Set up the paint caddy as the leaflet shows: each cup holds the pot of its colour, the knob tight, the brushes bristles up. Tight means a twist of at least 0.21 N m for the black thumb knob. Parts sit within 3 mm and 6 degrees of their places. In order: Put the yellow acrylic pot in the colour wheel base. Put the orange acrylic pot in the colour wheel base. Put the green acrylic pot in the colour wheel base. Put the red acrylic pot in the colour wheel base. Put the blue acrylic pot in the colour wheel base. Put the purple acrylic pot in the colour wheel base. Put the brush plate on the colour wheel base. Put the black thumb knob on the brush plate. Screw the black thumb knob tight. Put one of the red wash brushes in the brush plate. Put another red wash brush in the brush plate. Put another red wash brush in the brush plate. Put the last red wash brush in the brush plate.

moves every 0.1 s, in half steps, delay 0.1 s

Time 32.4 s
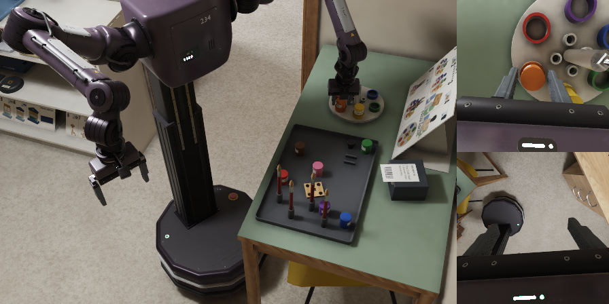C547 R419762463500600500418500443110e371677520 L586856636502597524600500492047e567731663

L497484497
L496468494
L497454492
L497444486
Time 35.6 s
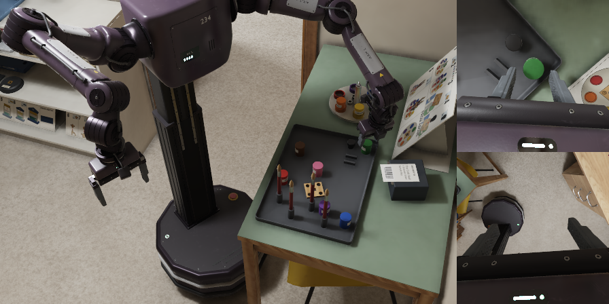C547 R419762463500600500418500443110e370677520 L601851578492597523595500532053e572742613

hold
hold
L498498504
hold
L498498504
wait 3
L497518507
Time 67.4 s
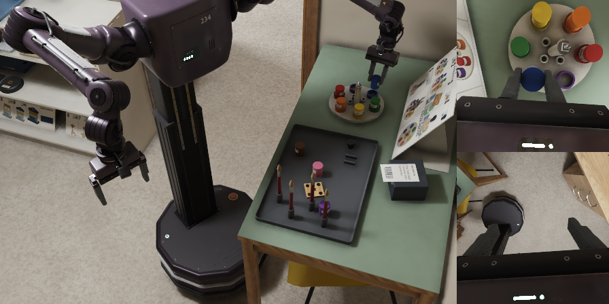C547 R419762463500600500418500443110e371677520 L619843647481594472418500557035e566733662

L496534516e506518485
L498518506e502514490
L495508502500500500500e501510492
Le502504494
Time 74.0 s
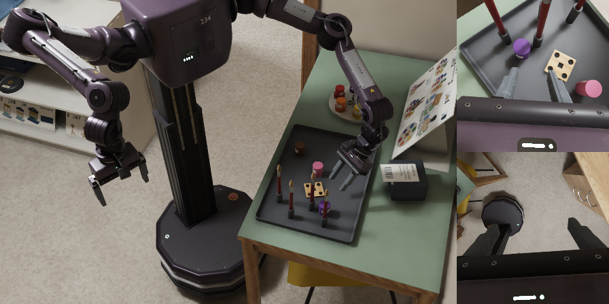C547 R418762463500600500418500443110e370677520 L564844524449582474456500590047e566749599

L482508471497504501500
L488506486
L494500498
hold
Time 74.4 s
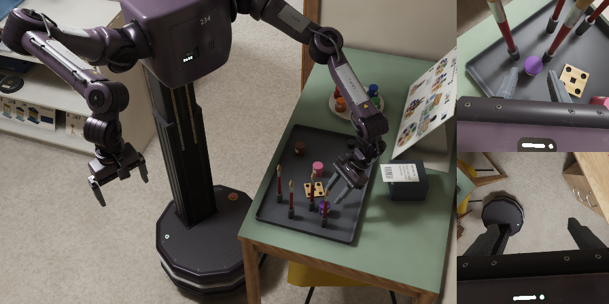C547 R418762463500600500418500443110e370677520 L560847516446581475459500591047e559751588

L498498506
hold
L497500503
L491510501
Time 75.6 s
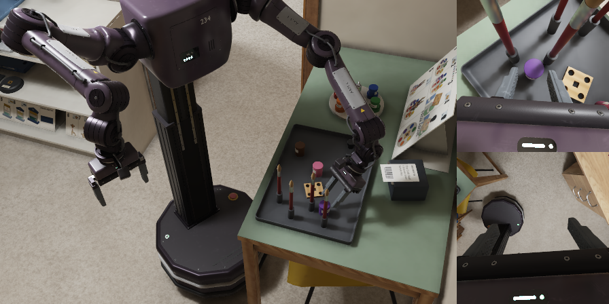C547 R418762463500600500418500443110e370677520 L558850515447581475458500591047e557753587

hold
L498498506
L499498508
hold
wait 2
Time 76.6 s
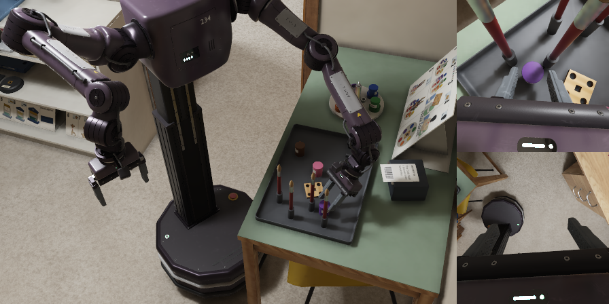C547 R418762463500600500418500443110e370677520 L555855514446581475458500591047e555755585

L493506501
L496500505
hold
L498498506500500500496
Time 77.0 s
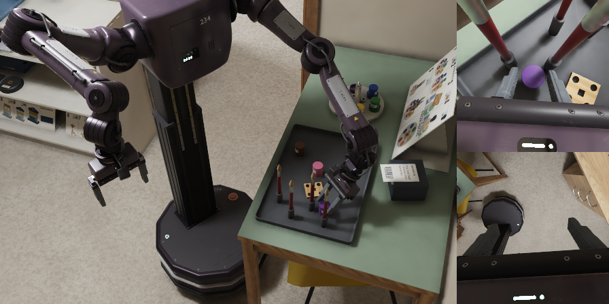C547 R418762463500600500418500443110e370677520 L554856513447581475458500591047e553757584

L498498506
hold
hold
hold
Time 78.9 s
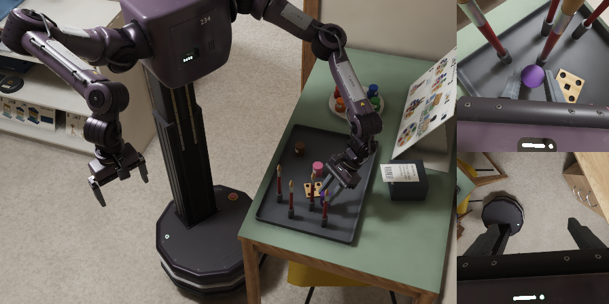C547 R418762463500600500418500443110e370677520 L556848520448581474455500589035e562753595

L524458599499484502500
L523462601499484502500
L523466601499482502500
L523472601499482502500
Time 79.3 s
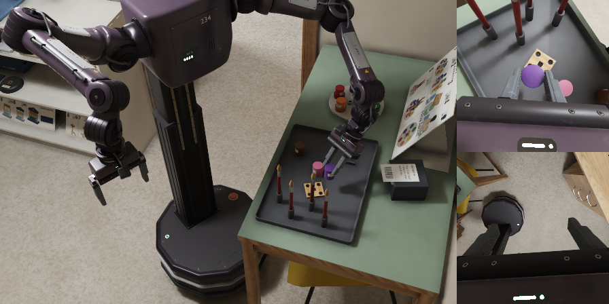C547 R419762463500600500418500443110e370677520 L562839541451581467444500583035e572748624

L522480604499482502500
L521484606499480502500
L520490608499478502500
L520498608499478502500
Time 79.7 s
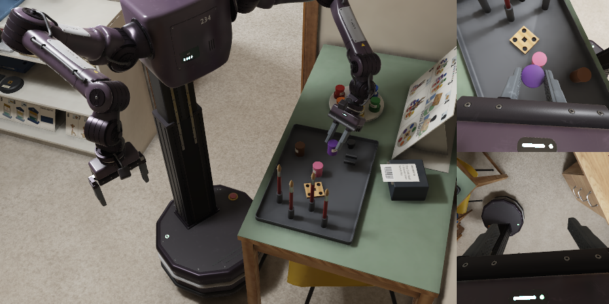C547 R419762463500600500418500443110e370677520 L567836561456580460433500574035e571740649

L518504607498476499500
L517508606498478499500
L518508607500480500500
L521504606500484500500
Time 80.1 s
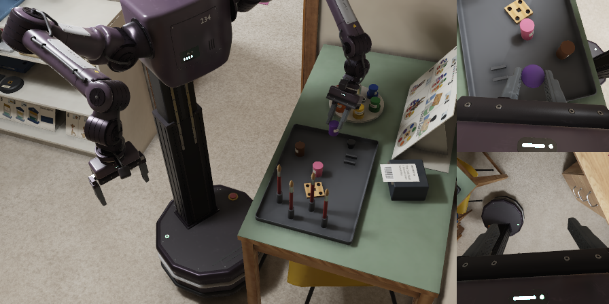C547 R419762463500600500418500443110e371677520 L572837588464580452420501560035e565729666

L523496607
L525490608
L525486608502500501500e479472526
L525486608
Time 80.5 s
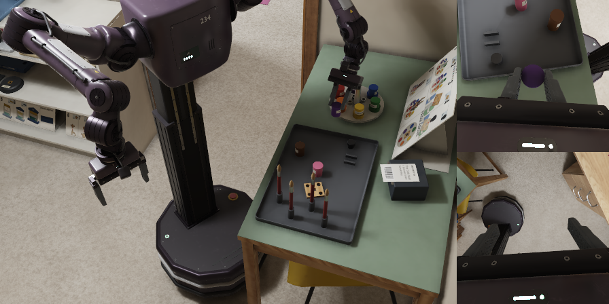C547 R419762463500600500418500443110e371676520 L577836612467580450417500556035e559719674

L526486606501502498500
L527490608
L532490606
L538492602500502500500
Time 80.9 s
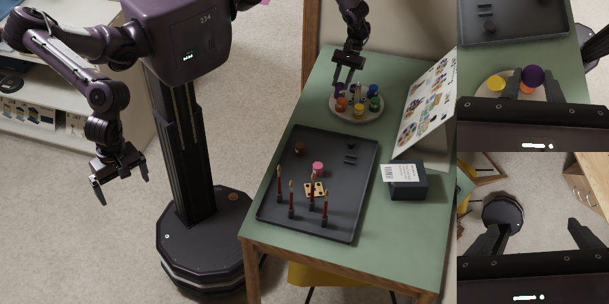C547 R419762463500600500418500443110e371676520 L584833635467580451417501556035e555714678

L548500598
L557510586
L560530568
L556548549
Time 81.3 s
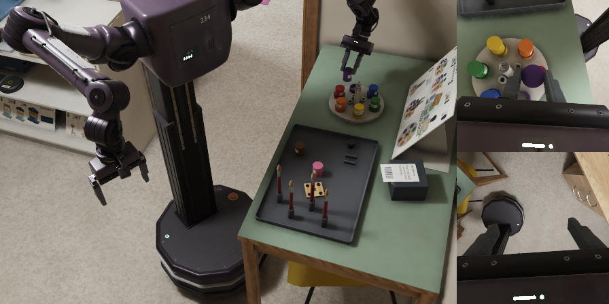C547 R419762463500600500418500443110e371676520 L595834656466580451418500557035e558718675

L539544525
L523532507
L510526502
L501522503
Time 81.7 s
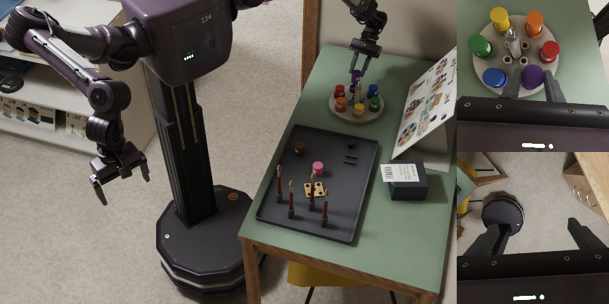C547 R419762463500600500418500443110e371676520 L603843660466580451418500558035e563732668

L497520503
L499514502e497528497
Le499518497
hold
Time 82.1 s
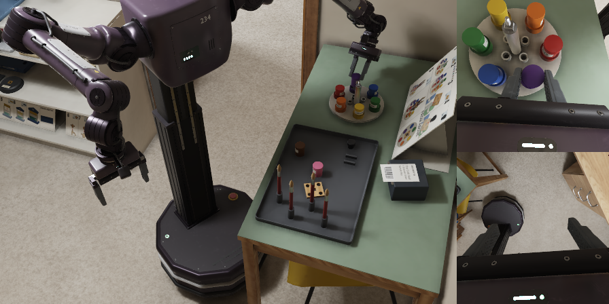C547 R419762463500600500418500443110e371677520 L604847661466581451418500557035e563739667

hold
hold
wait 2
L496498498
hold
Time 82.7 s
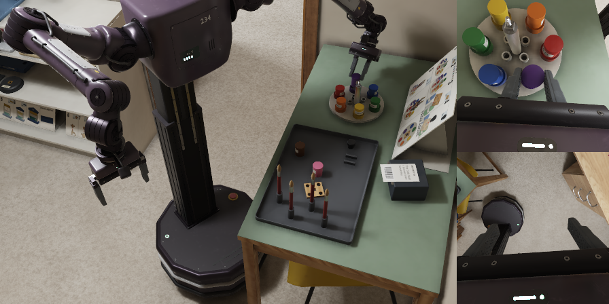C547 R419762463500600500418500443110e371677520 L604847661466581451418500557035e563740667

L496498498
hold
hold
L498504499
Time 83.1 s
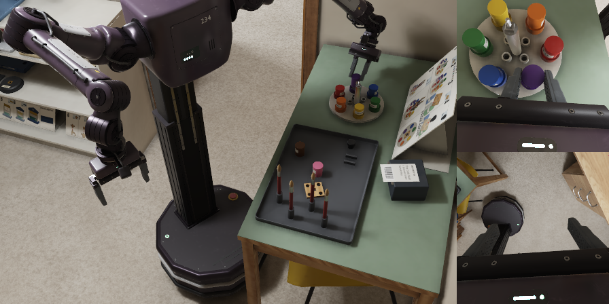C547 R419762463500600500418500443110e371677520 L604847660466581451418500557035e563739667

L498508499502498501500
L498510499
L499510502501500498500
L497512503
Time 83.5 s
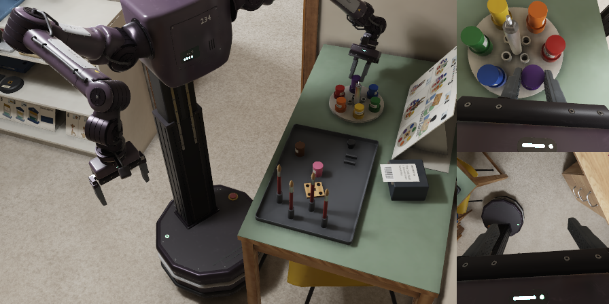C547 R419762463500600500418500443110e371677520 L604849660466581452417500556035e563741666

L496514498
L497516501
L497514501
hold
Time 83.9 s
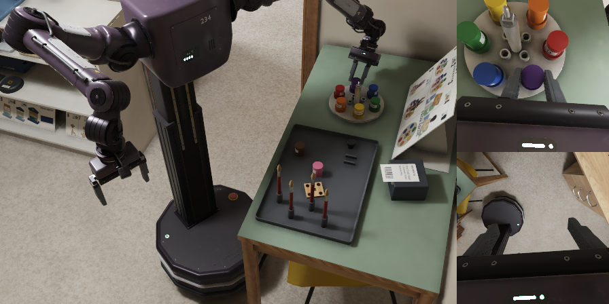C547 R419762463500600500418500443110e371677520 L604853660467581452418500557035e562745666

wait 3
L498500499
hold
hold
L498500499500500500512
hold
hold
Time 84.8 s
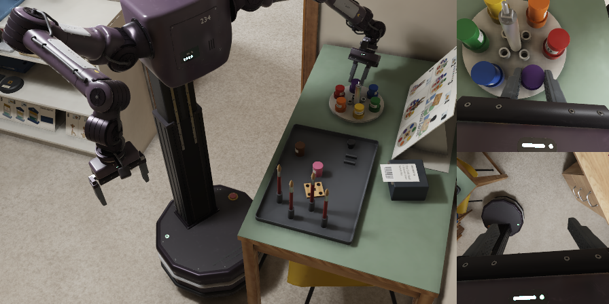C547 R419762463500600500418500443110e371677520 L604853660467581452418500557035e562746665

hold
hold
hold
hold
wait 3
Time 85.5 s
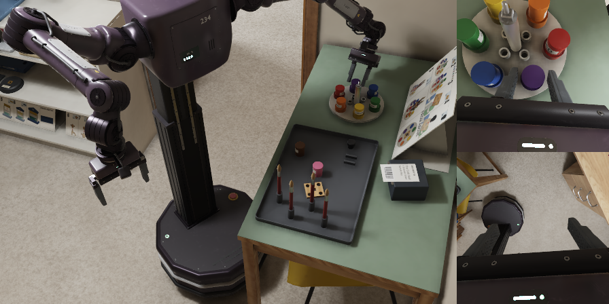C547 R419762463500600500418500443110e371677520 L604854660466581452418500557047e562747665

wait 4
L497498501
hold
hold
L497482501
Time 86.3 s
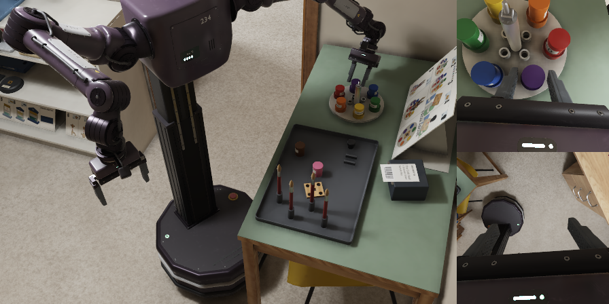C547 R419762463500600500418500443110e371677520 L604854660467581452418500557047e562746665

L497466501
L499460502
L497462501
L497462501e502470505
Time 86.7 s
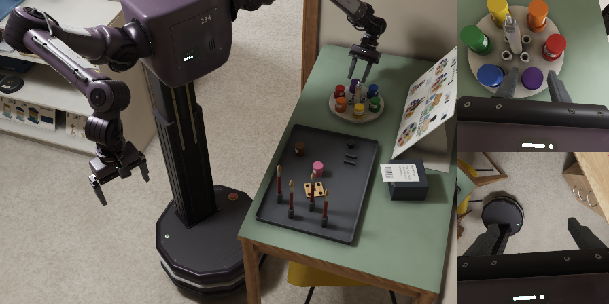C547 R419762463500600500418500443110e371677520 L604848660467581452418500557047e563740666

L496460500497498501500
L496450498494494504500
L494440500488490508500e487452525
L489432495485488509500
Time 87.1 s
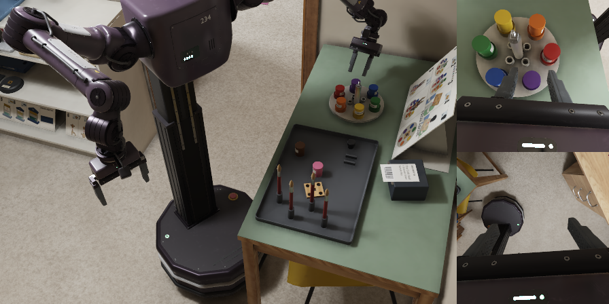C547 R419762463500600500418500443110e371676520 L604841660467580450417500556047e563732668

L478416485478484512500
L473412482478480511500
L461426464484476508500
L450444449491476505500
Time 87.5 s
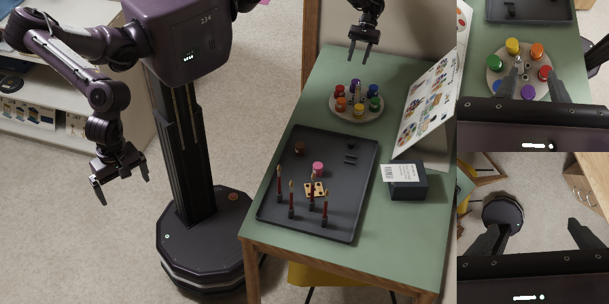C547 R419762463500600500418500443110e371677520 L602825658468570437411500546047e556721677

L442468431500480500500
L440490421510482496500e473428502
L439508416518486494500
L444520416521490496529
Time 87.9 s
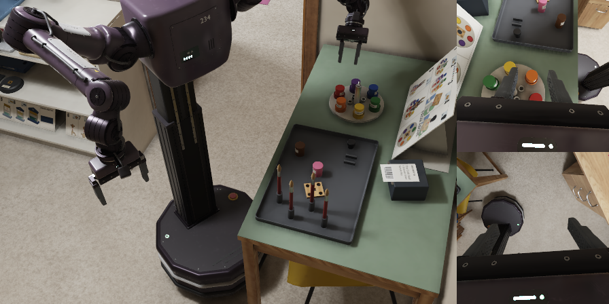C547 R419762463500600500418500443110e371677520 L589816643480569431404500529047e547705682

L451528415524494495500
L457530415526496494500
L462532415527498492500
L467534413527498492500
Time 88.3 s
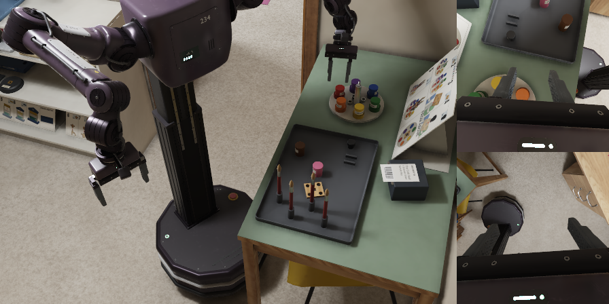C547 R419762463500600500418500443110e371676520 L578822624486581443403500523058e548699679

L470532410526498494500
L471528408526496495500
L469522407524494495500
L469518407519492495500
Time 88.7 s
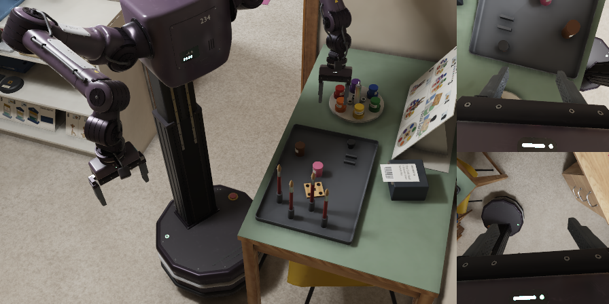C547 R419762463500600500418500443110e371677520 L572829604491592461402500521076e556708675

L469520407517490496500
L468526409517490496500
L467532408516490498500
L467536408516488498500
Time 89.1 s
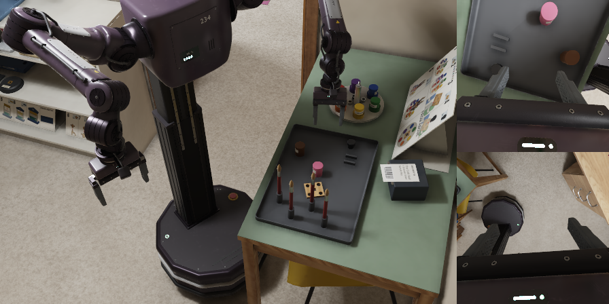C547 R419762463500600500418500443110e371677520 L565834583496596474401500514076e565730666

L468538411516488498500e515606389
L467538413516488498500
L467540413516488498500
L466542415515488500500
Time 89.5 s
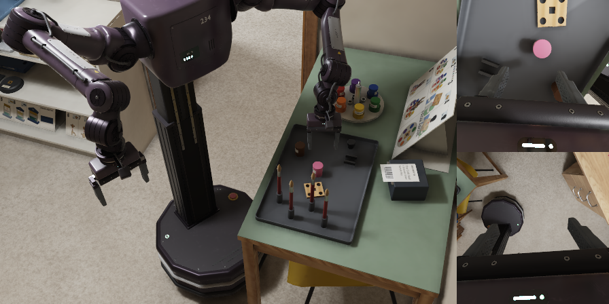C547 R419762463500600500418500443110e371676520 L559843562499599485400500505076e568753643

L466540419513490499500
L470538427513490499500
L478532443509492499500
L483526463506494500500
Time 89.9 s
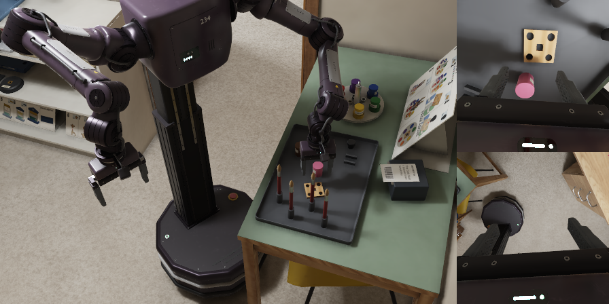C547 R418762463500600500418500443110e370676520 L552852544500600497400500496076e563765617

L491518479
L496512490
L499506497500500500500
hold
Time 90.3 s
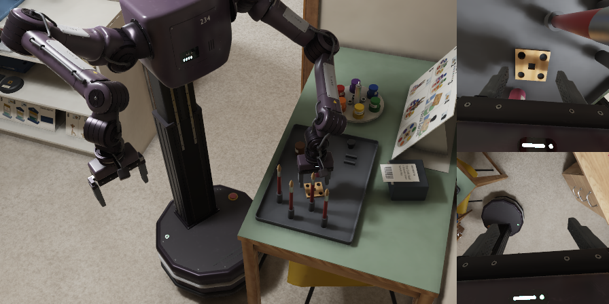C547 R418762463500600500418500443110e370677520 L549857537500600500400500493076e559768609

hold
hold
hold
L500498504
L502500505
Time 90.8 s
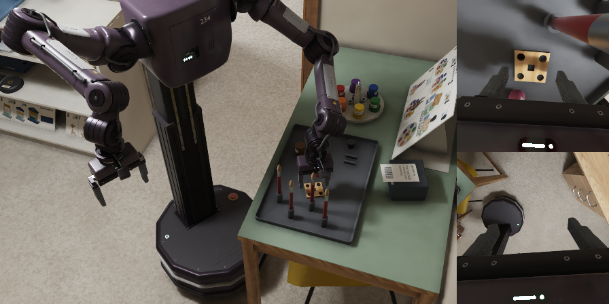C547 R418762463500600500418500443110e370677520 L549857537500600500400500493076e559768608

hold
hold
L501500503
L503508503
L503518503500498500500
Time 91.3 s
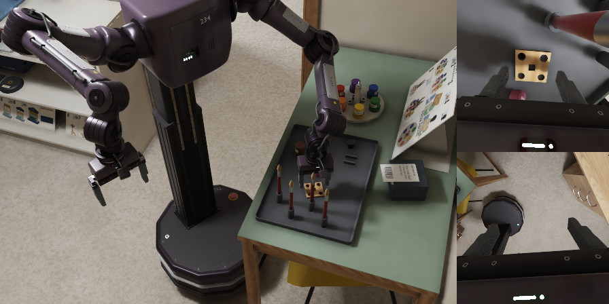C547 R418762463500600500418500443110e370677520 L550858538500600500400500493076e559768608

L501526503
L499528502
L499522502
L501514503
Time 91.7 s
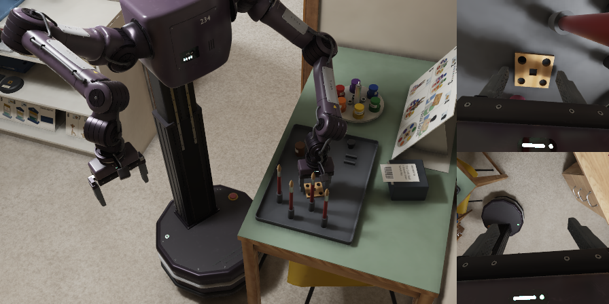C547 R418762463500600500418500443110e370677520 L550863538500600500400500492076e558769608

hold
hold
L501498503500500500495
hold
hold
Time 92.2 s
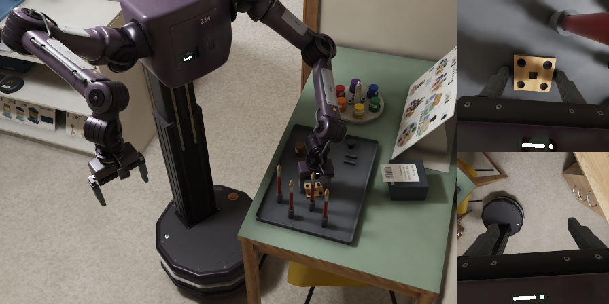C547 R418762463500600500418500443110e370677520 L550865538500600500400500493076e557770607

hold
hold
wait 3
L499498502500500500495
hold
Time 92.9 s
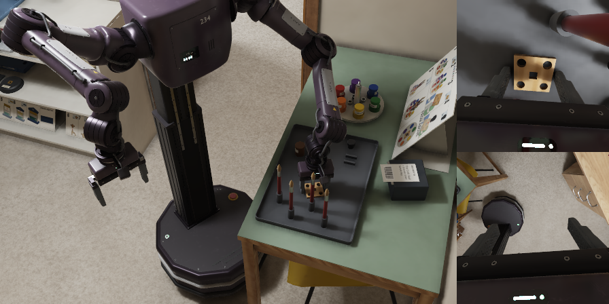C547 R418762463500600500418500443110e370677520 L550865538500600500400500493071e557770607

L499500502498500499495
hold
L500498504500500500495
hold
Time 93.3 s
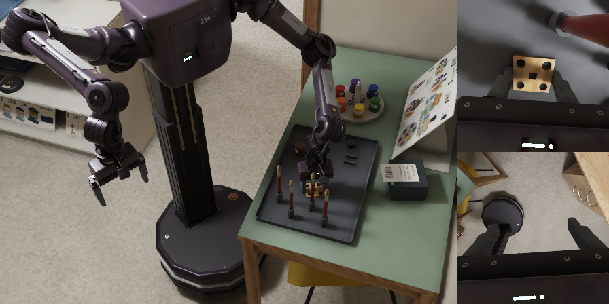C547 R418762463500600500418500443110e370677520 L550865537500600500400500493061e557770608

L501498503500500500495
hold
hold
L499482502
L501464503
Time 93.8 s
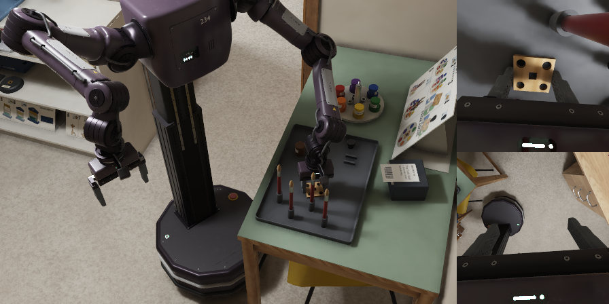C547 R418762463500600500418500443110e370677520 L550865538500600500400500493060e557770607

L514440504497504501500
L525422508496508500500e535456515
L537416526496512500500e549434529
L546420547496516500500e551422545
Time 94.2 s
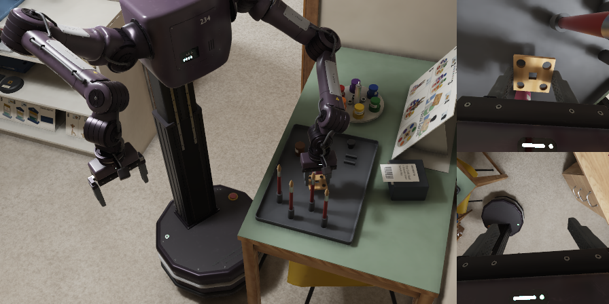C547 R418762463500600500418500443110e370677520 L553853538500600498400500496060e562765610

L547432569497518501500e543428563
L545446586499518502500e530444579
L543458594500518500500
L544466598500518500500
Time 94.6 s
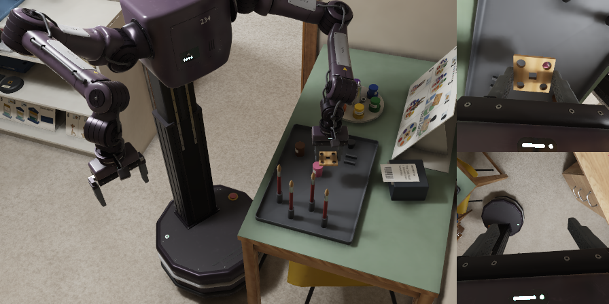C547 R418762463500600500418500443110e370677520 L563838552500600496400500509060e572749625

L541472599502518501500
L541474599502516501500
L540476601503516499500
L540476601503516499500
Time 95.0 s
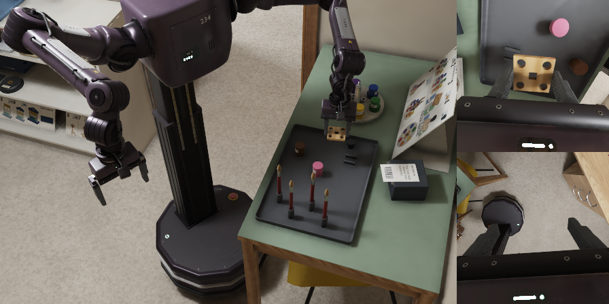C547 R419762463500600500418500443110e370677520 L572831573499600496402500522060e572740646

L539476600502516501500
L540474601502516501500
L543474600500516500500
L543476600501516498500
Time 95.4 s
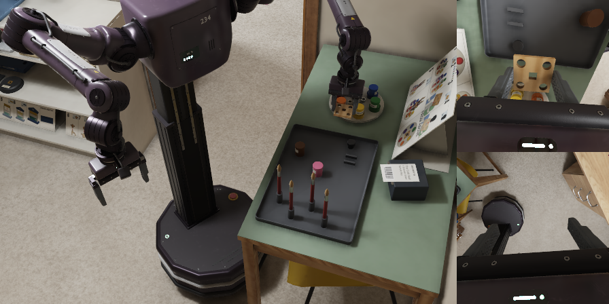C547 R419762463500600500418500443110e370677520 L580826593499600498406500533060e566729664

L543478600503516499500
L542482597503516499500
L543494600503514499500
L543506600501514498500
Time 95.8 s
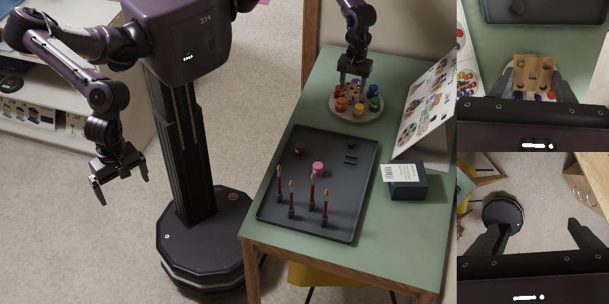C547 R419762463500600500418500443110e371677520 L591821617499600499411500546060e558719675

L542524593501514498500
L536538580501512498500
L526544558503508499500
L517540537
